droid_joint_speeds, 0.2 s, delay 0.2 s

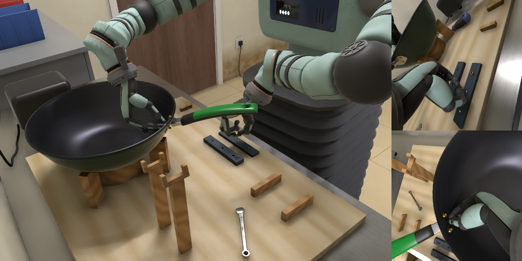R joints 62 41 -49 84 119 -90 108, 497 -48 1006, -51 72 -46, 62 -6 -78, 0, tips 13 37 104, 18 44 105, 4 43 105. L joints 80 30 -102 129 50 -93 121, 311 -9 892, 7 8 -99, -81 59 -1, 0, tips 15 -28 90, 16 -44 91, 6 -37 54. Torso joints 301. Base. Camera 831 484 1397, -52 -65 -56, -75 66 -7

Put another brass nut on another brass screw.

[0.00, 0.00, 0.00, 0.01, 0.00, 0.00, 0.01, 1.00, 0.000, 0.000, 0.000, 0.000, 0.000, 0.000, 0.000, 0.000, 0.000, 0.07, 0.11, -0.04, -0.17, -0.85, 0.62, -0.22, 1.00, 0.000, 0.000, 0.000, 0.000, 0.000, 0.000, 0.000, 0.000, 0.000, -0.002, 0.000, 0.000, 0.00]
